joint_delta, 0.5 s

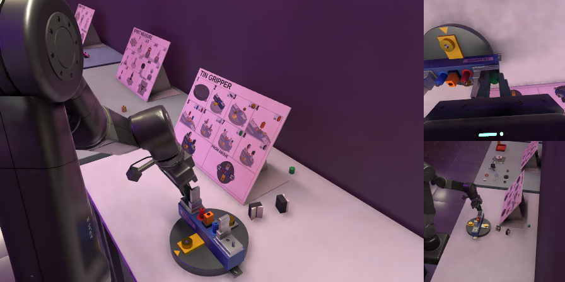R joints -51 19 107 -20 46 -113, 408 244 93, 31 -2 -95, 5 100 0, 17. Torso joints 384. Base. Camera 83 -276 613, 53 68 -51, 79 -61 0

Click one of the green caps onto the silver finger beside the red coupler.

R500499498502504498515 B500500500
